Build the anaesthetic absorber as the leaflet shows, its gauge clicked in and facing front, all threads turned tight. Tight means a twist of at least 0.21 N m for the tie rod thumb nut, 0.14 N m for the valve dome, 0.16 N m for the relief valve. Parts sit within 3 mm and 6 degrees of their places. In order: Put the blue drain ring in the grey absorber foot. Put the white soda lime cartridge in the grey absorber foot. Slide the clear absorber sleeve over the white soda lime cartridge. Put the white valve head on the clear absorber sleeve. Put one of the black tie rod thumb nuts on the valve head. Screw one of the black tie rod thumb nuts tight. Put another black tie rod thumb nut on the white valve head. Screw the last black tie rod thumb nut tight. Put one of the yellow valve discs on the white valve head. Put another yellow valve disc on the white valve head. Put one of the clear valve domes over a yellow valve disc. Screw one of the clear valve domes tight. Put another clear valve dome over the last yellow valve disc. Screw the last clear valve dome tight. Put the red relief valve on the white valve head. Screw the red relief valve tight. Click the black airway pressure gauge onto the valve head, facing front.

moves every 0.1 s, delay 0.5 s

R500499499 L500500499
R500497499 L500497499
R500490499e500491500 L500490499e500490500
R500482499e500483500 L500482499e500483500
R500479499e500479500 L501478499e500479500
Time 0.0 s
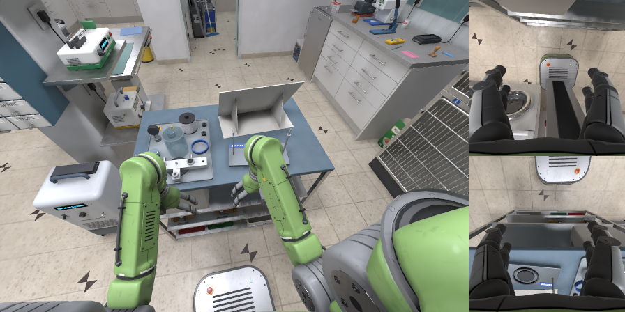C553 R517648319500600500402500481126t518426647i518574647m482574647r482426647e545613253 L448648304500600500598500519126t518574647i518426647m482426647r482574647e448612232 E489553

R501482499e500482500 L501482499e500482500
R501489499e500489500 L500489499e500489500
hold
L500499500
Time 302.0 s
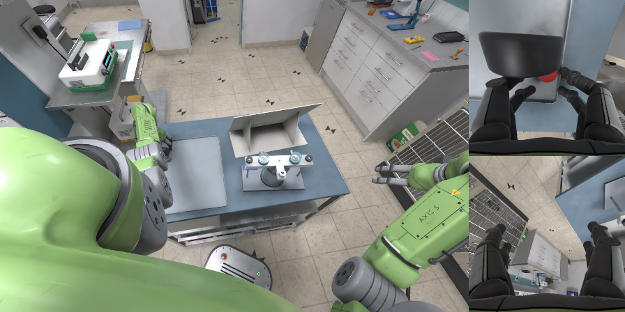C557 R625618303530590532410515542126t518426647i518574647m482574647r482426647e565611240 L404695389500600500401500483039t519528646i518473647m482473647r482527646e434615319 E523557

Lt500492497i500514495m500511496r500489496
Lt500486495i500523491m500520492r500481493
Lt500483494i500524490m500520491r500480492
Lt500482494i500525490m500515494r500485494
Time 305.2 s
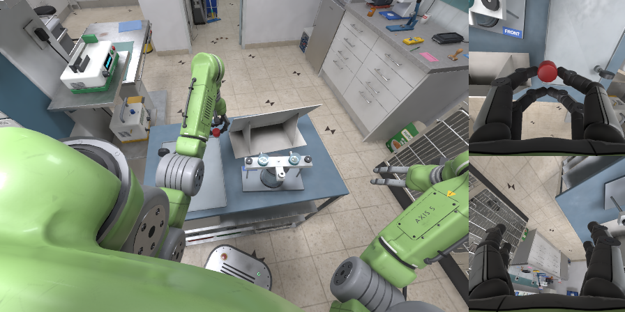C557 R625620303530590532410515542126t518426647i518574647m482574647r482426647e565613240 L483635370500600500402500478026t519521646i518480647m482494642r482508642e466599300 E523557

L559505485500499499500t500488496i500516494m500504498r500496498
L556511485t500486495i500519493m500507497r500493497
L550518487t500485495i500521492m500509497r500491497
L539523490m500506498r500494498
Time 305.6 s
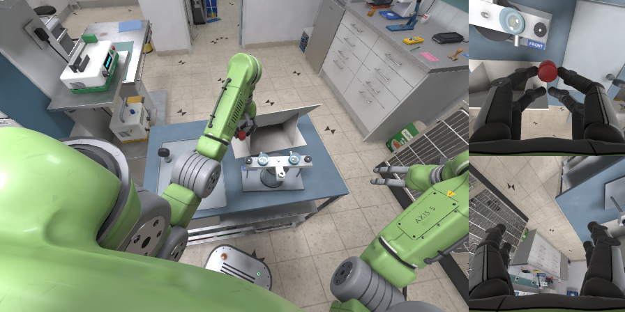C557 R625620303530590532410515542126t518426647i518574647m482574647r482426647e565613240 L509633364499600500403499476027t519522647i518480647m482491643r482510643e476598300 E523557

L525526493t500487495i500519493m500503499r500497499
L513524496500499499500t500489497i500516495m500500499r500500499
L504519499t500491497i500513496m500497501r500503501
L499511499t500493498i500511497m500496502r500504502
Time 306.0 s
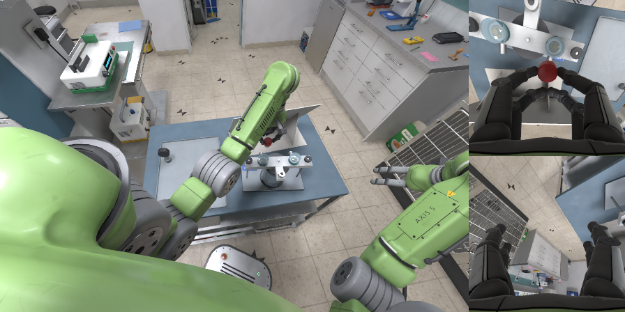C557 R625620303530590532410515542126t518426647i518574647m482574647r482426647e565613240 L533636358499600500403499475026t519521646i518480647m482494642r482507642e488600302 E523557

L498504499m500496502r500504502
Lm500498501r500502501
Lm500499500r500501500
Li500511497m500499500r500501500
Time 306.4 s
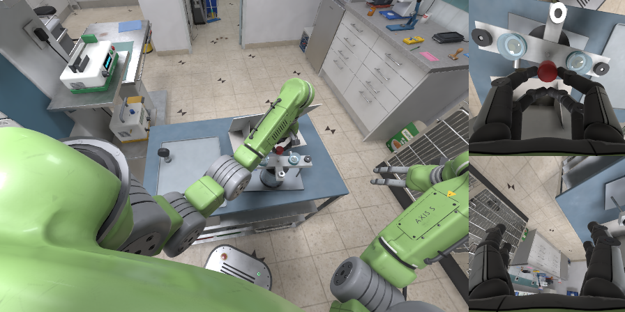C557 R625620303530590532410515542126t518426647i518574647m482574647r482426647e564613240 L544646356499600500403499474026t519521647i518480647m482494642r482508642e494608302 E523557

hold
L498499500i500512496m500501500
L497499500t500491497i500514495m500502499r500498499
Li500515495m500503499r500497499
L497499499i500514495
hold
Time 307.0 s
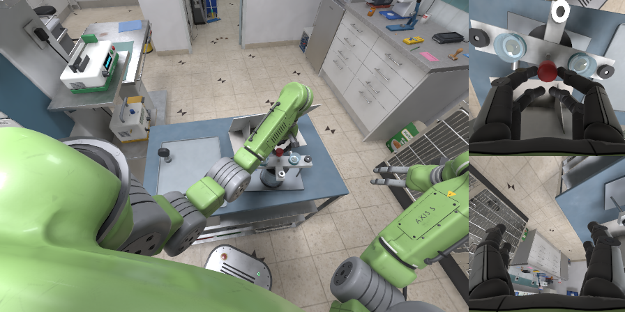C557 R625620303530590532410515542126t518426647i518574647m482574647r482426647e565613240 L544649356500600500403500474027t519522647i518479647m482490644r482512644e495611302 E523557

hold
R499498499 Lt500492497i500512496m500498500r500501500
Li500511497m500498501r500502501
Lt500493498m500497501r500503501
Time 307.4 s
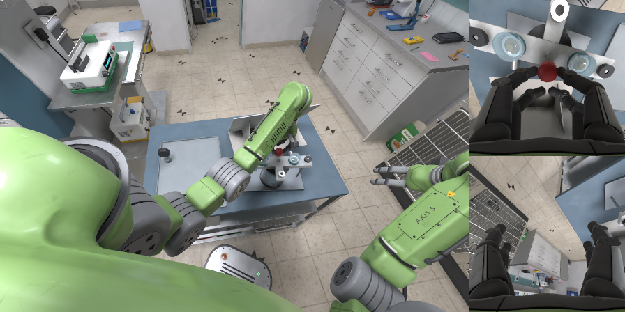C557 R625620303530590532410515542126t518426647i518574647m482574647r482426647e565613240 L543648356500600500403500474026t519522647i518480647m482492643r482510643e494611302 E523557

Lt500490497i500514496m500501500r500499500
L499498499t500489496i500516494m500504498r500496498
hold
L499499498i500515495m500502499r500498499
L500500496t500490497
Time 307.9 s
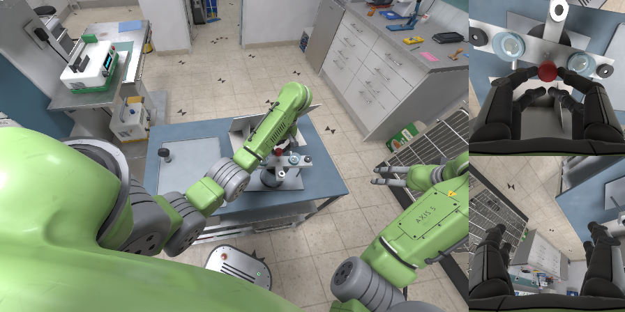C557 R625620303530590532410515542126t518426647i518574647m482574647r482426647e565612240 L543648356500600500403500474027t519522647i518480647m482491643r482510643e494611302 E523557

L500500494
L500500494e499498496
L500501494e499497496
L501501495i500514496m500499501r500501501e499499498
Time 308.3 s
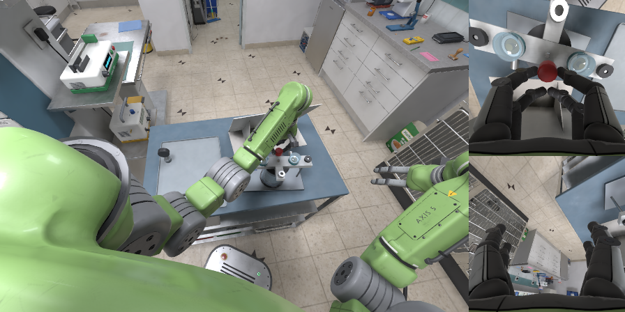C557 R625620303530590532410515542126t518426647i518574647m482574647r482426647e565612240 L543648356500600500403500474026t519521646i518480647m482493642r482508642e494611302 E523557

L500502495t500491497e499500497
L500502496i500513496e499501498
L500503497t500492498i500512496m500498501r500502501e499502499
L500503497t500493498i500511497m500497501r500503501e499503498
